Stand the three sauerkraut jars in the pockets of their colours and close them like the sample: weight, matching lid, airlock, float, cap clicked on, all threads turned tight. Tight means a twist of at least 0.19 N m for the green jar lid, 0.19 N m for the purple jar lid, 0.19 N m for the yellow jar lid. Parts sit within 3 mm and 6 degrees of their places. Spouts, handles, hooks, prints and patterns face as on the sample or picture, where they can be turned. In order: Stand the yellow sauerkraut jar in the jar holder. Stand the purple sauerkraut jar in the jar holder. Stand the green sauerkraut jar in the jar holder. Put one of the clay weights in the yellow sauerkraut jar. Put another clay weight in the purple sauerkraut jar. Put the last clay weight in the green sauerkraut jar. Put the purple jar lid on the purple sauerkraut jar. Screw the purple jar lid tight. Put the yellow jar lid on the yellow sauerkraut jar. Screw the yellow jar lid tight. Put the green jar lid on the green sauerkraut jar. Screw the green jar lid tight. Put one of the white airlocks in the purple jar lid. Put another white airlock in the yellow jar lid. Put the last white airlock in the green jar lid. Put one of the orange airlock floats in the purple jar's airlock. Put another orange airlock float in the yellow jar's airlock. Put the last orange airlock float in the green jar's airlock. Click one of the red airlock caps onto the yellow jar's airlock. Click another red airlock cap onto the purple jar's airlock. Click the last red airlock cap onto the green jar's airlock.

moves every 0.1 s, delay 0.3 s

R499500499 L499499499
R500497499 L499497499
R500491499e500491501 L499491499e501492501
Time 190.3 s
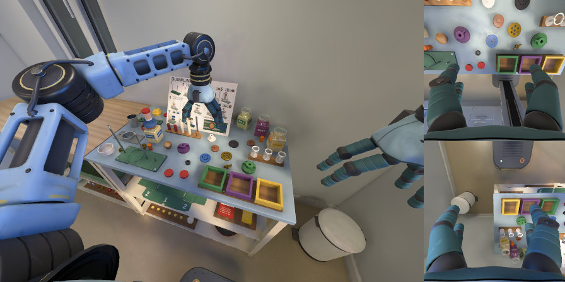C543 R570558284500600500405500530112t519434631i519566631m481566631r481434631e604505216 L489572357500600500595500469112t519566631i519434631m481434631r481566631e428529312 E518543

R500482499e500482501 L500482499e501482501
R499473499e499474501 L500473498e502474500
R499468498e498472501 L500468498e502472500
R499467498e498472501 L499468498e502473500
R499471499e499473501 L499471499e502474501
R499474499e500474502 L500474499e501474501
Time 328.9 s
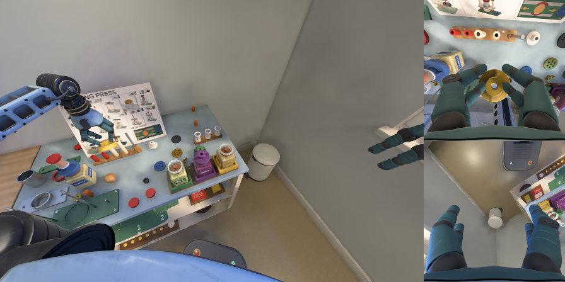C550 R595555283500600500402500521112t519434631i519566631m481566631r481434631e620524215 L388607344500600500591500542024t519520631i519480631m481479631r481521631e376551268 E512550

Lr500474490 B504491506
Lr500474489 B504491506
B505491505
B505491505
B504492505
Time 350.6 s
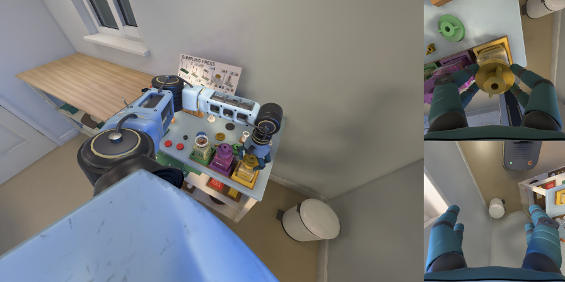C552 R608554217500600500433500574112t519434631i519566631m481566631r481434631e587523147 L537622321499600500554500416049t519533630i519468631m481467631r481534631e464562345 E548552

L499500500500562500500
L499500500500562500500
L499500500499561500500
L498499500499561500500
L498499500500562500500e501494501
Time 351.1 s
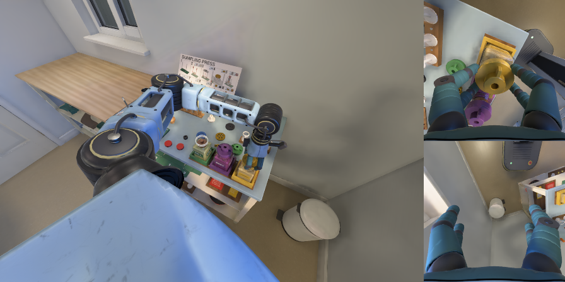C552 R608554217500600500433500574112t519434631i519566631m481566631r481434631e587523147 L537622321500600500477500403049t519533630i519468631m481467631r481534631e464561345 E548552

L498499500500562500500
L498500500500561500500
L499500500500556500500
L499500500500547500500
L498499500500531500500
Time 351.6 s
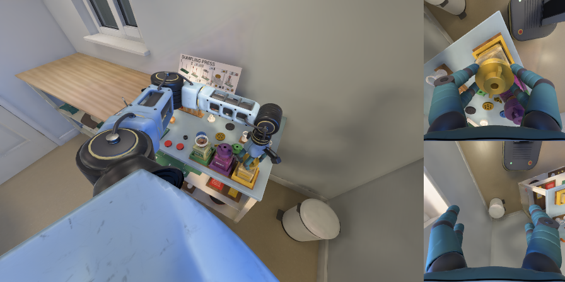C552 R608554217500600500433500574112t519434631i519566631m481566631r481434631e587523147 L537622321500600500410500456049t519533630i519468631m481467631r481534631e464560345 E548552

L498499500500516501500
hold
Li501533488m501535488r501465488
Li501533488m501534488r501466488
Li501533488m501534488r501466488
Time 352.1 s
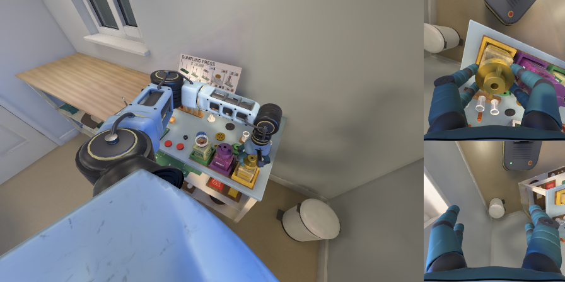C552 R608554217500600500433500574112t519434631i519566631m481566631r481434631e587523147 L537622321500600500401500516049t519533630i519468631m481467631r481534631e464559345 E548552

Lt499490498i501518496m501518496r501482496
Lt500501500i500500501m500501500r500500501
Lt500502500i500498500m500498500r500502500
Lt500504500i500496500m500496500r500504500
Lt500506500i500493499m500494500r500506499
Lt499506501i500493500
Lt499503501i500496500m500497500r500503500
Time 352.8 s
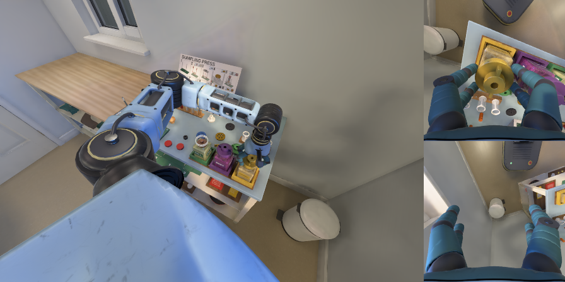C552 R608554217500600500433500574112t519434631i519566631m481566631r481434631e587523147 L537622321500600500401500516055t519536630i519465631m481463631r481536631e464559345 E548552

Lm500499500
L499500500500493500500
L499500500500480500500
L499500500500463500500
L499500500500447500500
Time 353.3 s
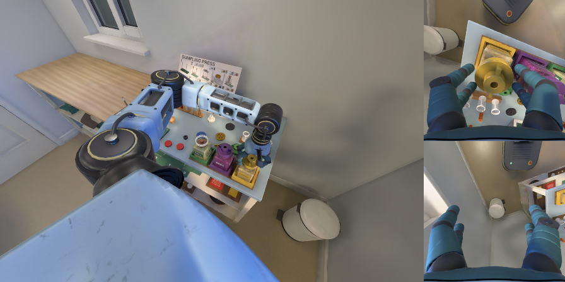C552 R608554217500600500433500574112t519434631i519566631m481566631r481434631e587523147 L537622321499600500401499515065t518541631i519459631m481459631r481541631e465559345 E548552

L499499500500437500500
L499499500500432500500e500501500
L499499499500430500500
L499500499500429500500
L499500499501429500500
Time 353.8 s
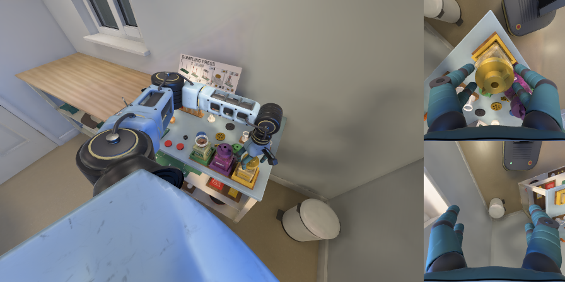C552 R608554217500600500433500574112t519434631i519566631m481566631r481434631e587523147 L537622321499600499416499446065t518541631i519459631m481459631r481541631e464560345 E548552

L499500500501429500500
L499499500501429500500
L499499500500429500500
L498500499500429500500
L499500500500429500500e498502500
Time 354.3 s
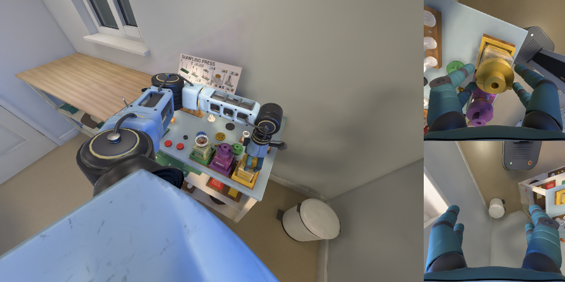C552 R608554217500600500433500574112t519434631i519566631m481566631r481434631e587523147 L537622321499600500492500400065t518541631i519459631m481459631r481541631e464561345 E548552

L499500500501429500500
L499500500501429500500
L499500499500429500500
L499499499500429500500
L499499499500429500500
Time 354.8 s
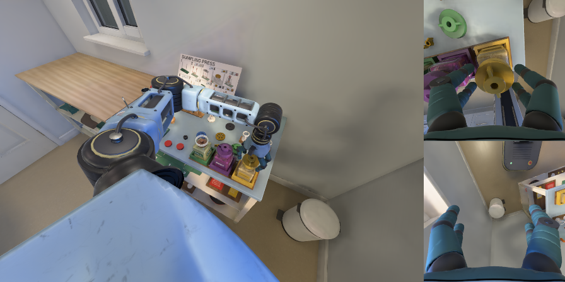C552 R608554217500600500433500574112t519434631i519566631m481566631r481434631e587523147 L537622321500600500586500449065t518541631i519459631m481459631r481541631e464563344 E548552

L499500500500429500500
L499500500500429500500e502502499
L499500500500429500500
L499499500500429500500
L499499499500429500500
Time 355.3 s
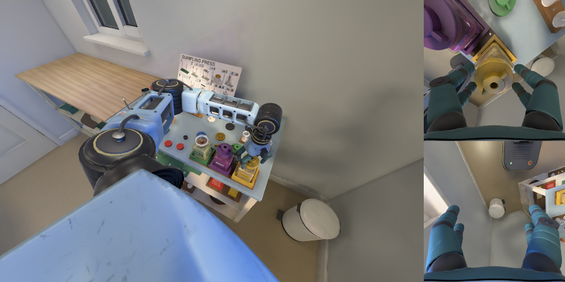C552 R608554217500600500433500574112t519434631i519566631m481566631r481434631e587523147 L537622321500600499588500547065t518541631i519459631m481459631r481541631e464565344 E548552

L499499499500429501500
L499500499500429501500
L499500500500434500500
L499500500500443500500
L499500500500458500500
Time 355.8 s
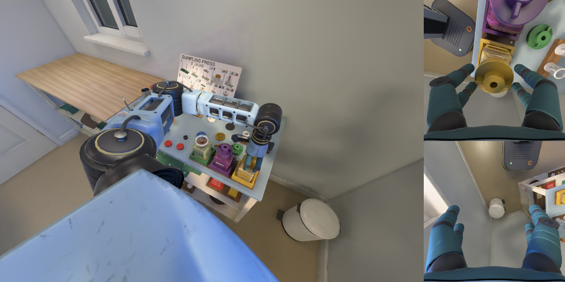C552 R608554217500600500433500574112t519434631i519566631m481566631r481434631e587523147 L537622321500600500506500600065t518541631i519459631m481459631r481541631e464567344 E548552

L499500500500476500500
hold
hold
Lt500495500i500505500m500505500r500495500
hold
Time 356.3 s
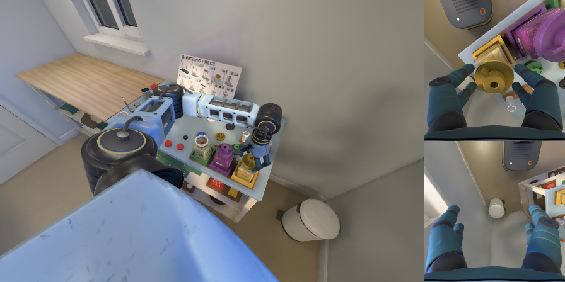C552 R608554217500600500433500574112t519434631i519566631m481566631r481434631e587523147 L537622321500600500452500588065t518541631i519459631m481459631r481541631e464569343 E548552

Lt500495500i500505500m500505500r500495500
Lt500495500i500505500m500505500r500495500
Lt500495500i500505500m500505500r500495500
Lt500499500i500501500m500501500r500499500
Lt500490498i500517497m500516497r500484497
Lt500479494i500532491m500532491r500469491
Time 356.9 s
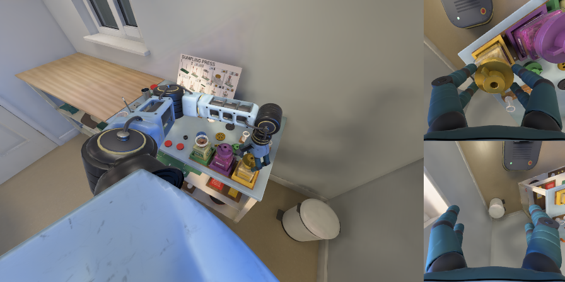C552 R608554217500600500433500574112t519434631i519566631m481566631r481434631e587523147 L537622321500600500452500588054t518534631i519465631m481466631r481534631e464569343 E548552

Lt500472491i500542484m500541484r500459485
hold
Li500540485m500539485r500462486
Lt499476493i500538486m500537486r500465487
Lt499478494i500536487m500535487r500466488
Li500535488m500534488r500467489
Lt499479495i500535489m500534489r500468490
Li500534489m500533489
L499499499500502500500
L499499499500513500500
L499499499500528500500
L498499499500544500500e501493502
L498499499500556500500
L498499499500563500500
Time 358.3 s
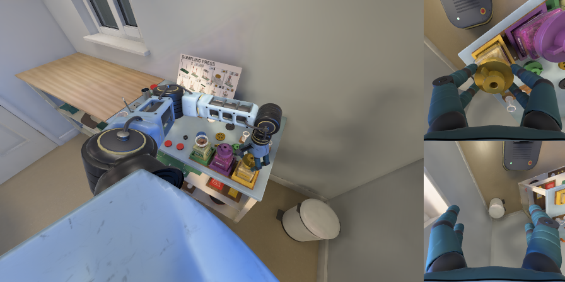C552 R608554217500600500433500574112t519434631i519566631m481566631r481434631e587523147 L537622321500600500455500589051t519533631i519466631m481467631r481532631e463569343 E548552

L498499499500565500500
L498499500500566500500
L498499500500566500500
L498499500500567500500
L499499500500566499500
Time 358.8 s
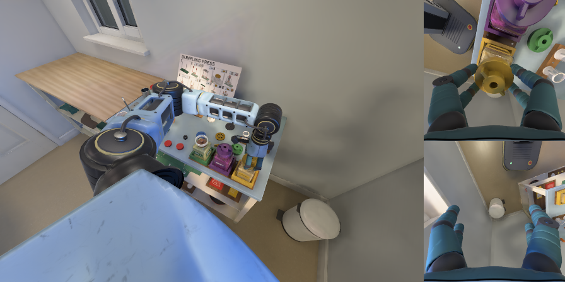C552 R608554217500600500433500574112t519434631i519566631m481566631r481434631e587523147 L537622321500600499537501593051t519533631i519466631m481467631r481532631e463566344 E548552

L499499500500566499500
L498499500500566500500
L498499500500567500500e502494501
L499499500500567500500
L499499501500567499500
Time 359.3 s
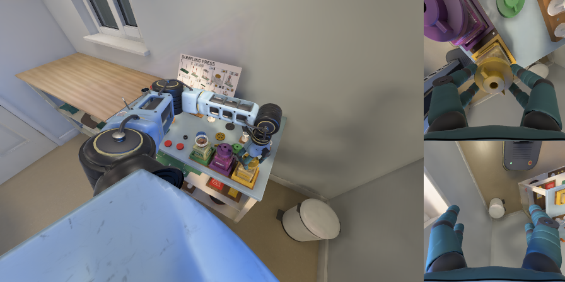C552 R608554217500600500433500574112t519434631i519566631m481566631r481434631e587523147 L537622321500600499595500532051t519533631i519466631m481467631r481532631e463565344 E548552

L499499500500566499500
L499499501500566499500
L499499500500566499500
L499499500500566500500
L499499500500567500500e502494501
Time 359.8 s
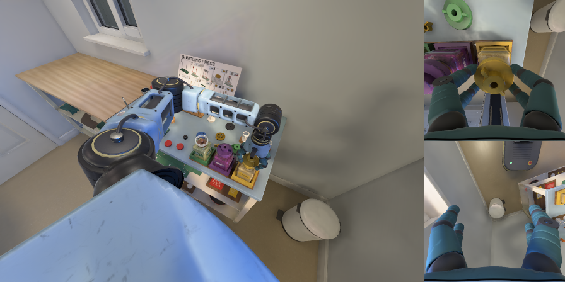C552 R608554217500600500433500574112t519434631i519566631m481566631r481434631e587523147 L537622321500600499581500441051t519533631i519466631m481467631r481532631e464563345 E548552

L499499500500567499500
L499499500500567499500
L499499500500566499500
L500499500500565500500
L500499500500557500500
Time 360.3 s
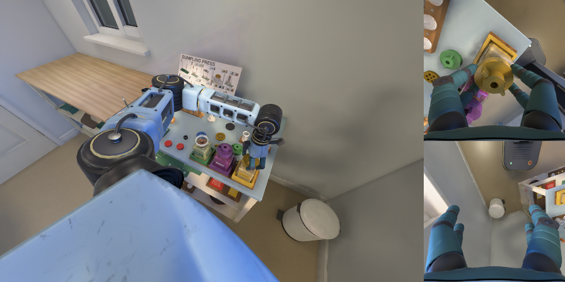C552 R608554217500600500433500574112t519434631i519566631m481566631r481434631e587523147 L537622321499600500499500400051t519533631i519466631m481467631r481532631e464562345 E548552

L500499499500547500500
L499499499500536500500
L499499499500529500500
L499499499500523500500
L499499499499519500500
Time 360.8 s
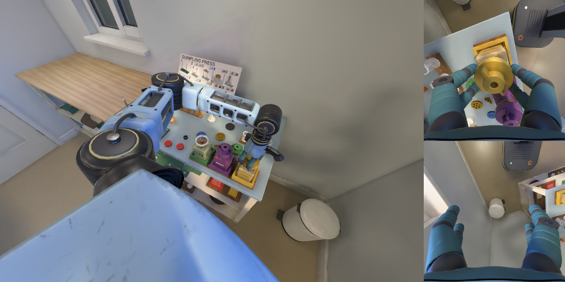C552 R608554217500600500433500574112t519434631i519566631m481566631r481434631e587523147 L537623321500600500423500436051t519533631i519466631m481467631r481532631e464561345 E548552

hold
L499499499500507500500
hold
Li501535489m501533489r501468490
Lt499480495i501534489m501533489r501468490
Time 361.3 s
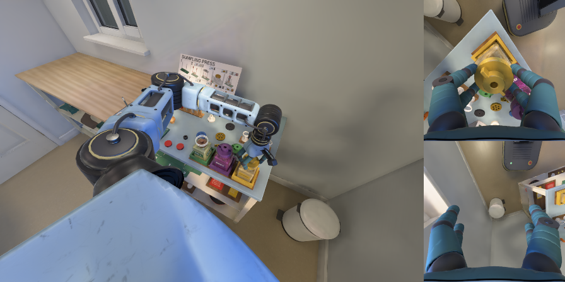C552 R608554217500600500433500574112t519434631i519566631m481566631r481434631e587523147 L537623321500600500407500464051t519533631i519466631m481467631r481532631e464560345 E548552

Li501534489m501533489r501469490
Li501534489m501533489r501469490
Li501535489m501533489r501468489
L500498499
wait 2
Lt499484497i501527493m501525493r501475493
Lt500495500i500509499m500509499r500491499
Lt500501500i500499500m500499500r500501500
Lt500503500i500497500m500497500r500503500
Lt500504500i500495500m500495500r500504500
Lt499507500i500492500m500492500r500507500
Li500495500r500507500
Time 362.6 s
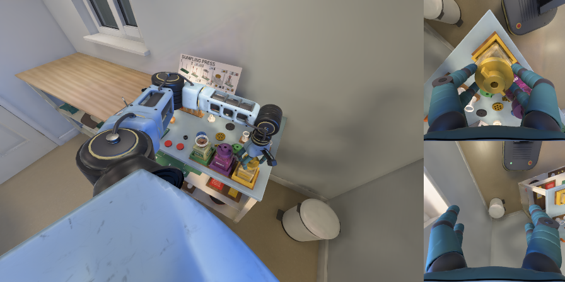C552 R608554217500600500433500574112t519434631i519566631m481566631r481434631e587523147 L537622321500600500406500466055t519535631i519464631m481466631r481535631e465560345 E548552

Li500498500m500496500r500504500
Lt500501500r500501500
hold
hold
hold
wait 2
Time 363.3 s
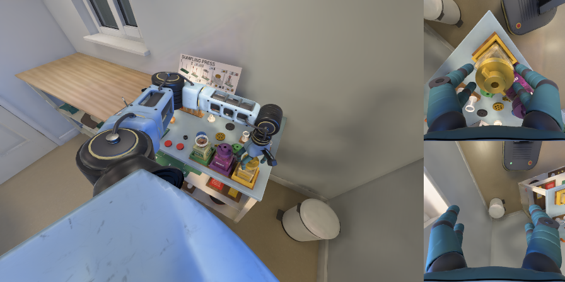C552 R608554217500600500433500574112t519434631i519566631m481566631r481434631e587523147 L537622321500600500406500467068t519542631i519458631m481458631r481542631e465560345 E548552

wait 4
L499492500
L499482500
L499471500500498500500e499486502
L499463500500496500500
L498455501500490500500
L498450502500485500500
L498449505500480500500
L499451508500477500500
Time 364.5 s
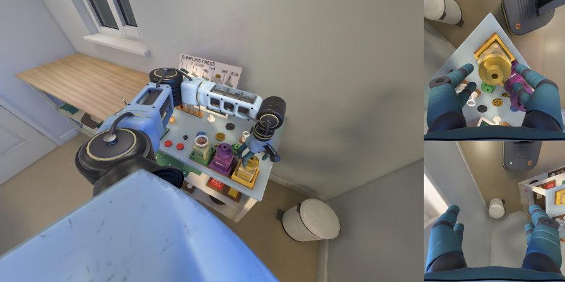C552 R608554217500600500433500574112t519434631i519566631m481566631r481434631e587523147 L537615321500600500406500465068t519542631i519458631m481458631r481542631e464557345 E548552

L499457511500476500500
L498464512500476500500
L498473515500476500500
L498479517500476500500
L498486519500476500500
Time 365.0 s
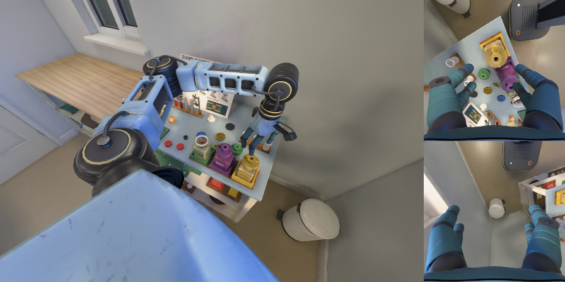C552 R608554217500600500433500574112t519434631i519566631m481566631r481434631e587523147 L537593324500600500421500439068t519542631i519458631m481458631r481542631e464549346 E548552

L497492520500477501500
L497498522500477501500
L498503524500476500500
L498507524500476500500
L497511524500476500500
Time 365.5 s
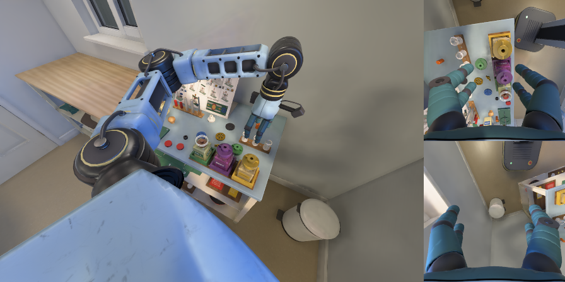C552 R608554217500600500433500574112t519434631i519566631m481566631r481434631e587523147 L536586331500600499447499415068t519542631i519458631m481458631r481542631e462547346 E548552

L497515522501476500500
L497519520501476500500e495504500
L498523518501477500500e496505500
L498526516501477500500e496505500
L498530514501477500500
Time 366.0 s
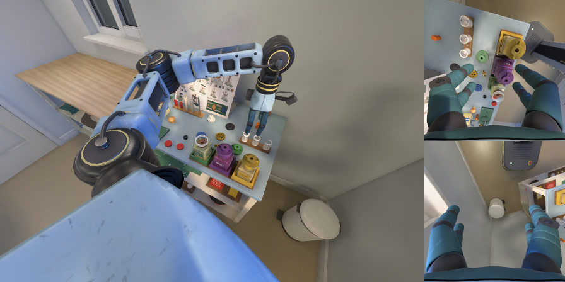C552 R608554217500600500433500574112t519434631i519566631m481566631r481434631e587523147 L536590341500600499479499402068t519542631i519458631m481458631r481542631e460549346 E548552

L498533512500476499500
L498537510500476499500
L498540509500476500500
L498542507501476500500
L499544506501477500500t500501500i500499500m500499500r500501500
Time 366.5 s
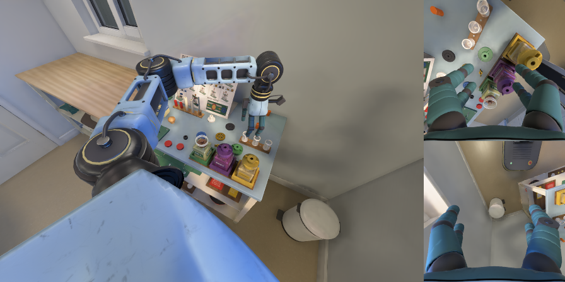C552 R608554217500600500433500574112t519434631i519566631m481566631r481434631e587523147 L535602348500600499513499401068t519542631i519458631m481458631r481542631e459552346 E548552

L499547504501477499500
L499549503500477499500
L498547502500478499500
L498543501500481500500
L498535500501485500500
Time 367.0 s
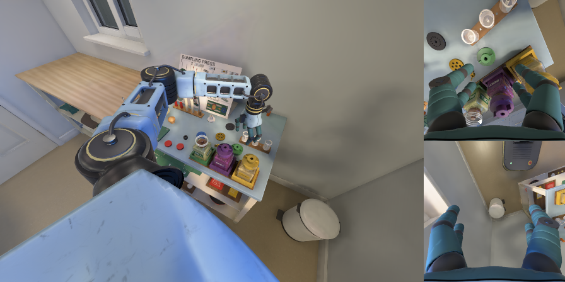C552 R608554217500600500433500574112t519434631i519566631m481566631r481434631e587523147 L535621351499600499545500411069t519543631i519458631m481458631r481542631e459558345 E548552

L499526499501489500500
L499515500501493500500
hold
hold
hold
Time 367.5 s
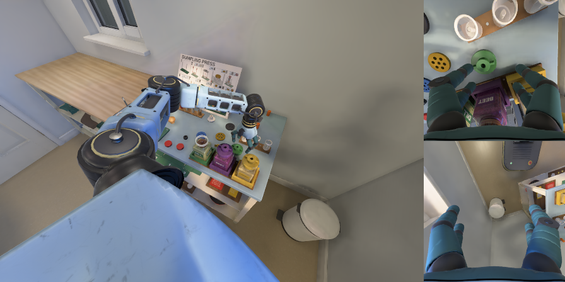C552 R608554217500600500433500574112t519434631i519566631m481566631r481434631e587523147 L535636351499600500565500424069t519543631i519457631m481458631r481543631e461564344 E548552

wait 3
L496506504500500499500
L492513508
L489520513
L488525514
L490526511
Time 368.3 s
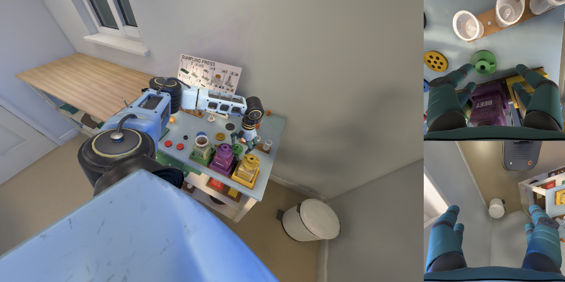C552 R608554217500600500433500574112t519434631i519566631m481566631r481434631e587523147 L535638352500600500567500426069t519543631i519457631m481458631r481543631e460564344 E548552

L493525506
L497522503
L498519500
L499513500
hold
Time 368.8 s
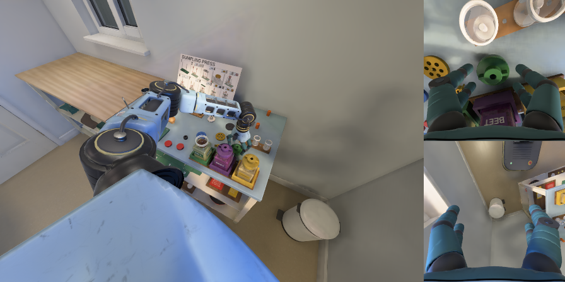C552 R608554217500600500433500574112t519434631i519566631m481566631r481434631e587523147 L531648356500600500567500426069t519543631i519457631m481458631r481543631e460567343 E548552

hold
hold
Lt500494500i500506500m500506500r500494500
Lt500497500i500504500m500504500r500496500
Lt500488499i500518498m500518498r500482498
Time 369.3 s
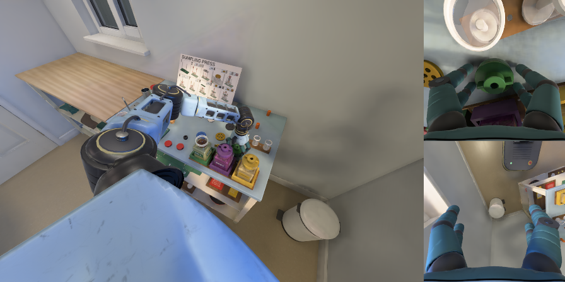C552 R608554217500600500433500574112t519434631i519566631m481566631r481434631e587523147 L531653357500600500567500426069t519543631i519457631m481458631r481543631e461569343 E548552

Lt500495500i500505500m500505500r500495500
Lt500495500i500505500m500501500r500499500
Lt500492499i500513498m500513498r500486498
Lt500482496i500529492m500530492r500470492
Lt500473491i500542483m500543483r500457483
Lt500473492
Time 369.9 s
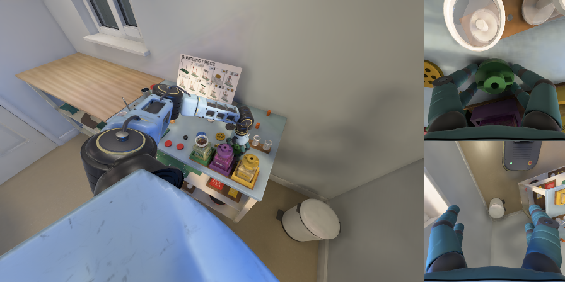C552 R608554217500600500433500574112t519434631i519566631m481566631r481434631e587523147 L531653357500600500567500426052t519534631i519466631m481465631r481535631e461569343 E548552

Lr500459484
Lt499476493i500539484m500540484r500461485
Lt499477494i500538486m500539486r500462486
Li500537486m500538486r500463487
hold
Lt500478495i500537487m500537487
L500495499
L500486499500499500500m500538486
L499472499500495500500
L498459499500490500500e491483504
L497448500500484500500e488479504
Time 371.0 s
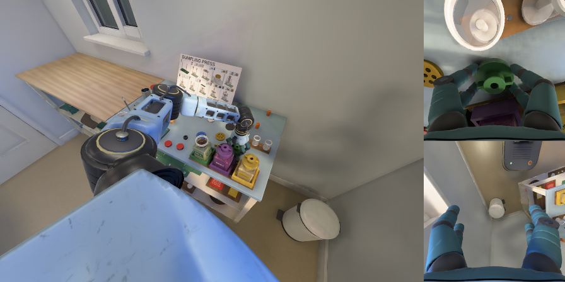C552 R608554217500600500433500574112t519434631i519566631m481566631r481434631e587523147 L531652357500600500567500426049t519532630i519467631m481467631r481533631e461569343 E548552

L496442499500479500500e489477504
L494441499500476500500
L492443498499475500500
L490448497499475500500
L489453497499475501500
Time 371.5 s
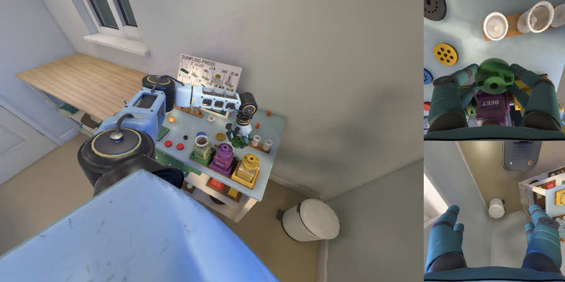C552 R608554217500600500433500574112t519434631i519566631m481566631r481434631e587523147 L530631357501600500582500443049t519532630i519467631m481467631r481533631e455560345 E548552

L487459496500475501500m500537487r500464488
L485464496500475501500
L483469496500475500500
L480475495499475500500
L479481495499475500500
